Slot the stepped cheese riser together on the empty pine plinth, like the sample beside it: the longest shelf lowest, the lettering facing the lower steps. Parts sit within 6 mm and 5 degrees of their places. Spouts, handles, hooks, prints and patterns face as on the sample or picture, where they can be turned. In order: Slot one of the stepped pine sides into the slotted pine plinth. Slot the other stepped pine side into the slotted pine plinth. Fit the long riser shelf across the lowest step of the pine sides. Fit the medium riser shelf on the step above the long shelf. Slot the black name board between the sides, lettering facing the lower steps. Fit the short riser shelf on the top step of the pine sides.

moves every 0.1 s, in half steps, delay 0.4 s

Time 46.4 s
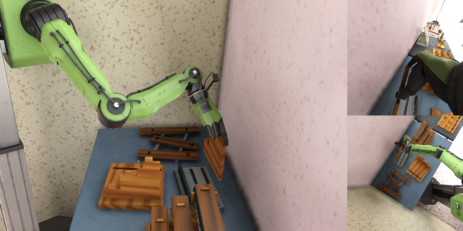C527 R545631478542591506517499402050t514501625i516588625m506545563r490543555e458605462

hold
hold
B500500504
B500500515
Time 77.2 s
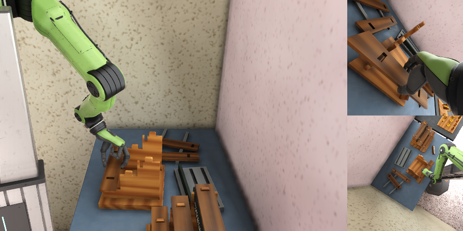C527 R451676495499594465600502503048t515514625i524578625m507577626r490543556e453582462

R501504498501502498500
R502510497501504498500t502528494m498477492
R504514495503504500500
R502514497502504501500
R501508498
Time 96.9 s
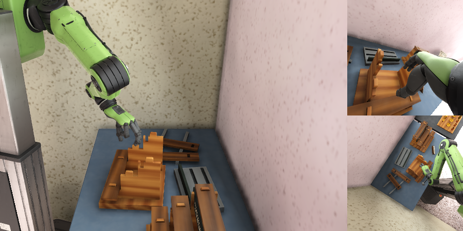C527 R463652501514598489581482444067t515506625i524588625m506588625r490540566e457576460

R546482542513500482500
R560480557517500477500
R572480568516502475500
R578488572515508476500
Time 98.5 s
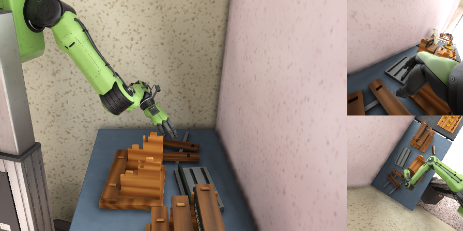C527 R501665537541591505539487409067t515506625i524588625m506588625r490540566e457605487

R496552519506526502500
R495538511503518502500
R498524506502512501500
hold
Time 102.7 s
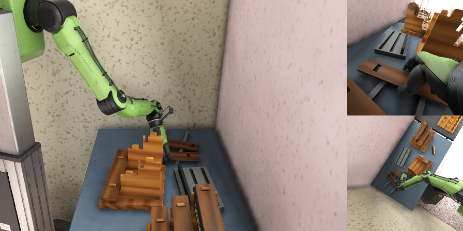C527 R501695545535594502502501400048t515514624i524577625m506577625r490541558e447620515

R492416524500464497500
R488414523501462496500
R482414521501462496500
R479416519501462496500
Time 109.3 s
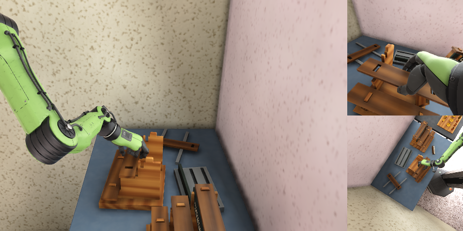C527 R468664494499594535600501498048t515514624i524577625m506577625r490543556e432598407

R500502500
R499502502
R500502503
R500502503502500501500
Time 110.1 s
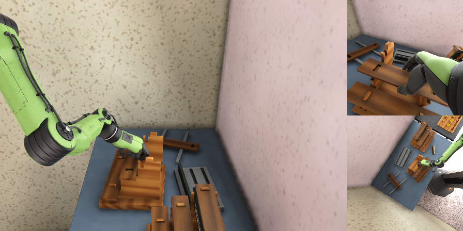C527 R468665494499594535600502498048t515514624i524577625m507577625r490543556e431600407

hold
hold
hold
R500500500
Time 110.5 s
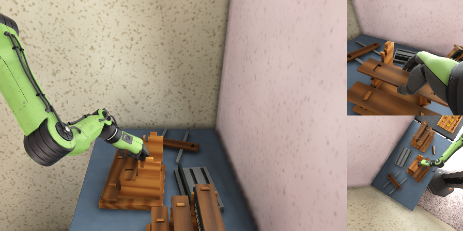C527 R468666494499594535600502499048t515514624i524577625m507577625r490543556e431600407

R500502500
R500506500e501506498
R500506500e501508498
R500508500e501508498
R500508500e500508500
R498508499e500510500
R498508499e500508500
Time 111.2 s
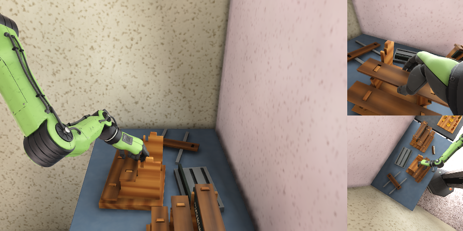C527 R468667494499594535600502498048t515514624i524577625m507577625r490543556e431601407

R498510499e500510500
R501512498e500510500
R501514498e497510500
hold
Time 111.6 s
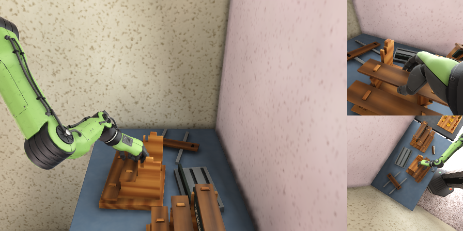C527 R468668494499594535600502499048t515514624i524577625m507577625r490543556e431602407

R501512498
hold
hold
hold
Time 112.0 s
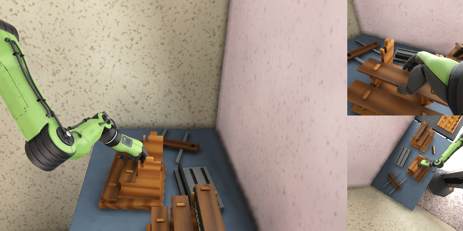C527 R468669494499593536600502499048t516514624i524577625m507577625r490543556e432603407

hold
Rt500529494m500491498
hold
R503500500500500500500
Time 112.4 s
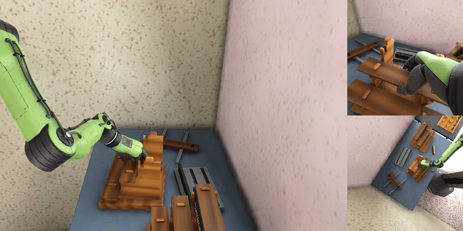C527 R468670494499593535600502499047t517514624i524577625m506575625r490543556e431604407

R503500500t500516498i499491499m500495499
Rt500501500i500499500m500499500
Rt500498500i500501500m500501500
Rt500498500i500502500m500503499
Rt500497500i500504500m500504499
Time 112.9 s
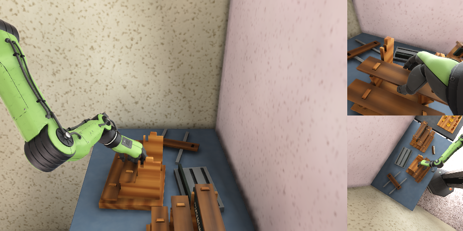C527 R468670494498593536600502498046t517515624i524578625m506574625r490543556e431604406

Rt500495500i500507500m500509500r500499502
Rt499492499i500508500m500512500r500499505
Rt499494500i499505500r500497506
Rt499497500m500505500r500498506
Rt499500500r500499505
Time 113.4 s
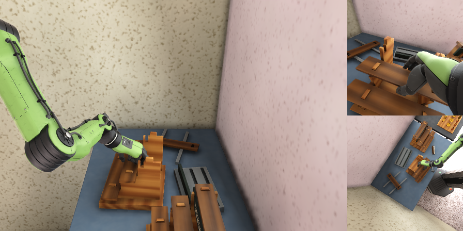C527 R468670494498593536600502498053t517511625i524581625m506577625r490543556e431604406

hold
hold
Rr500500501
hold
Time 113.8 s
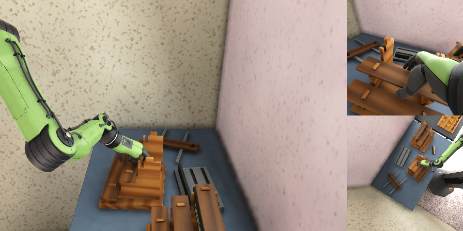C527 R468670494498593536600502499069t516504624i524588625m506588625r490540562e431604407

R500492500
R500482500501500498500
R500470500502500497500
R499460502502502497500
R494462505502502497500
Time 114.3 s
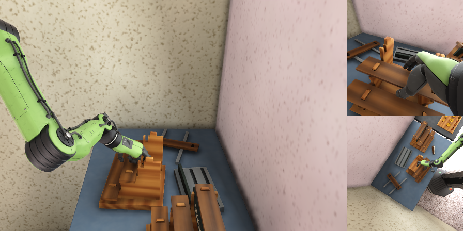C527 R468670494498593536600502498069t515505624i524588625m506589625r490540566e431604407

R488470509t500504500i500496500m500497500
R488488509t500506500i500495500m500495500
R491506508t500506500i500495500m500495500
R495510504497500500500t500505500i500495500m500495500
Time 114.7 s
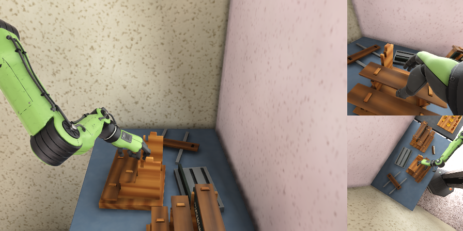C527 R468663494501593537600500498069t515505624i524588625m506589625r490540566e436598406

Rt500504500i500495500m500495500
R500500500t500504500i500495500m500495500
Rt500504500i500495500m500495500
Rt500504500i500495500m500495500
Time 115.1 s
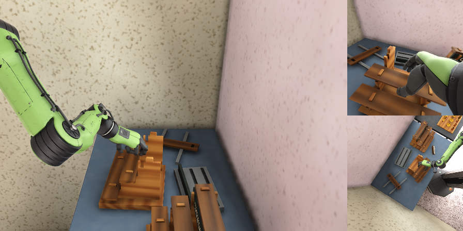C527 R466661496501593537600500498058t515511624i523583625m506584625r490540566e435599406

Rt500504500i500495500m500495500
Rt500504500i500495500m500496500
Rt500504500i500495500m500496500
Rt500504500i500495500m500496500
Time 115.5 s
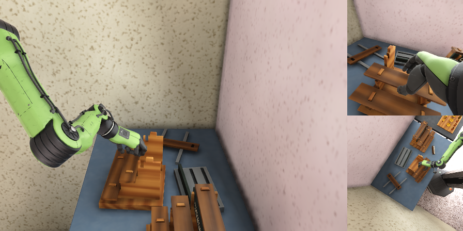C527 R466662496501593536600500498047t515515624i523576625m506577625r490540566e435600406

Rt500504500i500495500m500496500
Rt500504500i500495500m500496500
Rt500504500i500495500m500496500
Rt499504500i500495500m500496500
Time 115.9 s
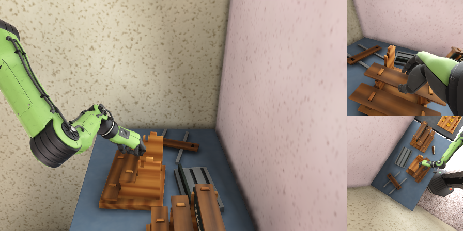C527 R466662496501593536600500498036t515520624i523570625m506572625r490540566e435600406

Rt499504500i500495500m500496500
Rt500504500i500495500m500496500
Rt500504500i500495500m500496500
Rt500505500i500495500m500496500
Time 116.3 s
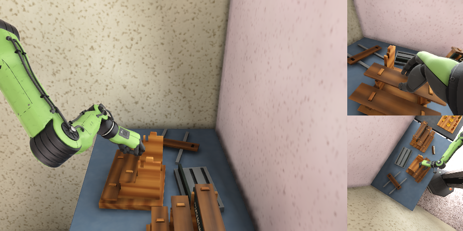C527 R466662496501593536600500498025t516525624i523564625m506566625r490540566e435600406

Rt500505500i500495500m500496500
Rt500505500i500494500m500496500
Rt500505500m500495500
Rt500505500m500495500
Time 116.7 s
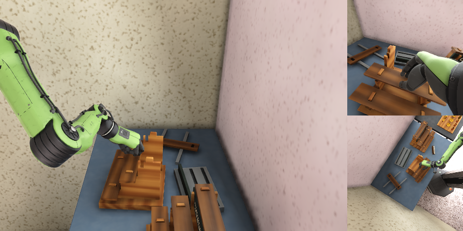C527 R466662496501593536600500498015t515530624i524557626m506561625r490540566e435600406

Rt500505500m500495500
Rt500505500m500495500
R500504500t500505500m500497500
R500510500502498501500t500504499i500498499m500498499
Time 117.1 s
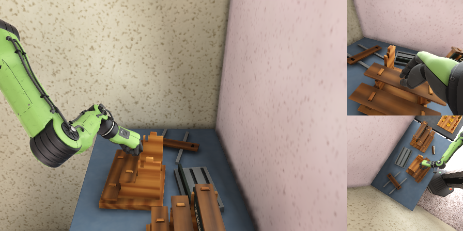C527 R466662496501593536600500498003t515536624i524551626m506556625r490540566e435600406

R500514500t501510496i499495498m500496498r500501498
R500516500499500502500t501511496i498494498m500495498r500500497
R500514500t500503499i499498499m500498499r500500497
Rr500500497
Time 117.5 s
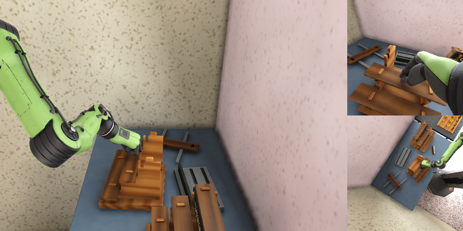C527 R466662496501593536600500498000t515541625i524551626m506551625r490540566e435600406

Rr500500497
Rr500501498
hold
hold
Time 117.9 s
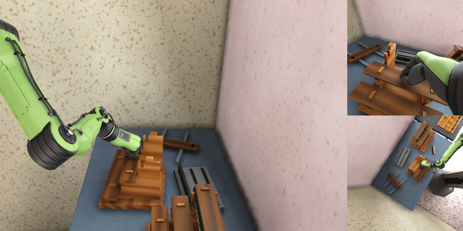C527 R466664496500593537600501499000t515542624i523550625m507550624r490540563e433602407

R498508499
R498510499e498508499
R501514498
R501516498
R500520497499500502500e494512498
R500522497e496516499
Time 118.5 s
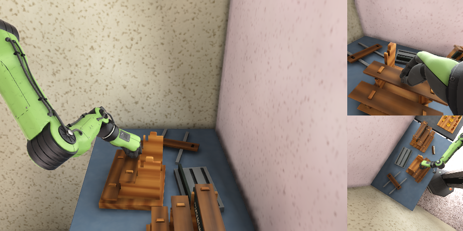C527 R466664496500593536600501499000t515542624i524550625m507550624r490541560e433602407

R500524497m500499502e493516500
R502526497t501508497i499495498m499496501e490516500
R502526497t501514494i498492497m499493499r500500499
R503502502500500500500t502516494i498491497r500501498
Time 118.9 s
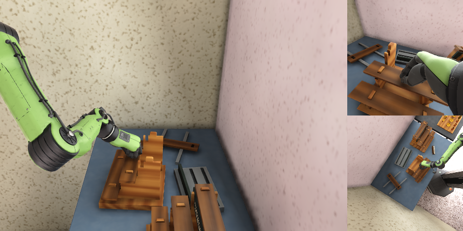C527 R466665496500593537600500499000t515542624i524551625m507550622r490541560e433603407

Rr500501497
hold
Ri497493497r500501498
hold
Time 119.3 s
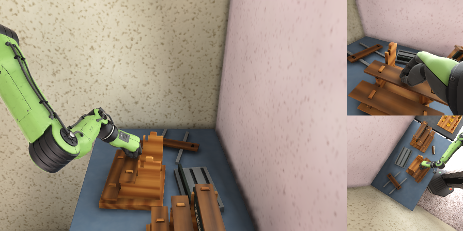C527 R465665496500593537600500500000t515544623i524550625m506550622r490541560e434604407

hold
R502496501500500500500t501511495i498495497m500498499r500499501
R500484500501500498500t500501498i500504500m500504501r500498505
R500472500502500497500t499493500i501507500m500509502r500498508
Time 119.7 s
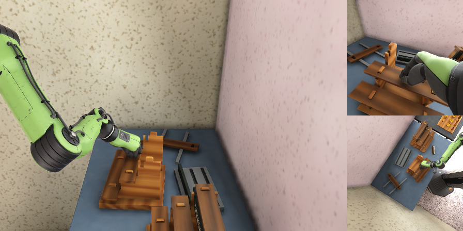C527 R466665496500593537600500500000t516544624i524549625m506548623r490543557e435603406

R500466500501498496500t499491501i500509501m500509502r500498507
R499470502i500505500r500499505
R499478502501500498500
R498488499t500499500
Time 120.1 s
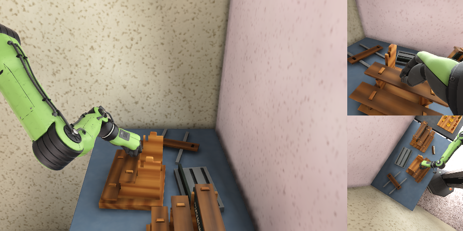C527 R466663497501593537600499500000t516543623i524552625m506551623r490541560e436602406

hold
R500498500500500500500
hold
hold
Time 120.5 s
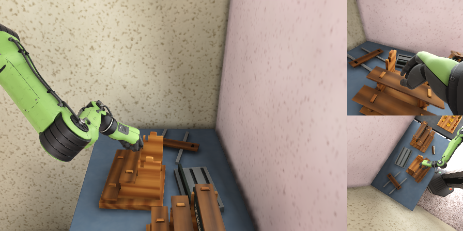C527 R466657497503592538600497500009t515535624i524558625m506559625r490540566e441596406

hold
hold
R502500501
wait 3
R500492500e497494500
R500478500e497480500
R500462500e500464500
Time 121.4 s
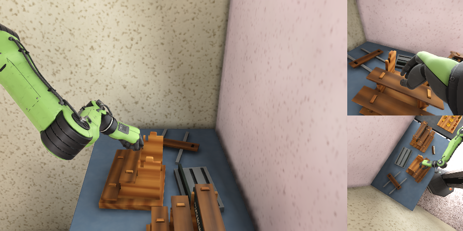C527 R466657497503592538600496500009t515535624i524559625m506559625r490540566e442594406

R499450502e504452501
R500444500e509442502
R500444500e510442500
R500450500e504450501
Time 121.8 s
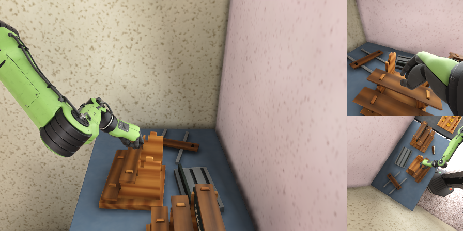C527 R466653497503592538600497500009t515535624i524559625m506559625r490540566e442592406

R500458500e497460500
R502466501e490470500
R502480501e490484500
hold
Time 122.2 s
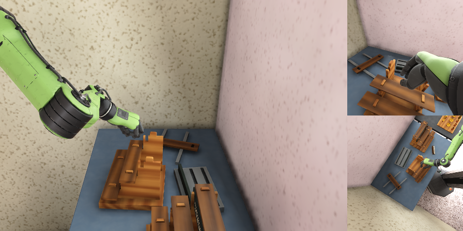C527 R466642497504592539600496500009t515535624i524559625m506559625r490540566e443581406

hold
hold
hold
R497498500
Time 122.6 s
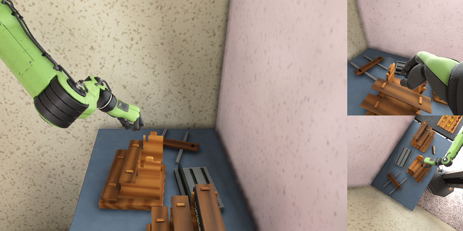C527 R466636497503592538600497500009t515535624i524559625m506559625r490540566e441574406

B502500496
B508500485
B517500471
R502502501 B526499457
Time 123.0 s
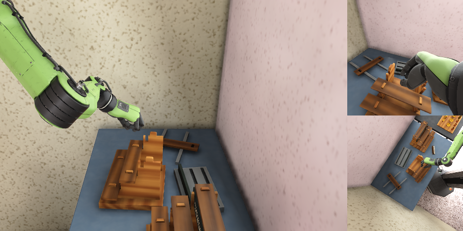C527 R466636497503592538600497500009t515535624i524559625m506559625r490540566e441574406

R503502502 B532498445
B537498436
R501500498 B541498432
B543497428
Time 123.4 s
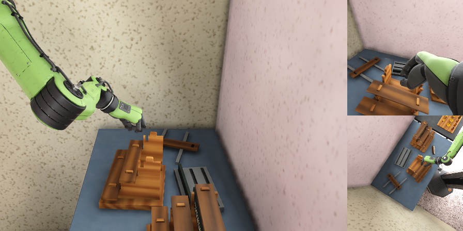C527 R470636493505592538600496494009t515535624i524559625m506559625r490540566e441574405

B544497424
B542497428
B539498434
B534498442
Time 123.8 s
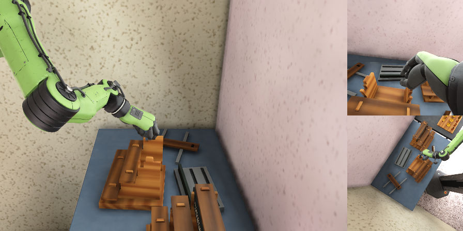C527 R483636481513592536597497475009t515535624i524559625m506559625r490540566e438573400

B528498452
B520499465
B512499480
R499498502
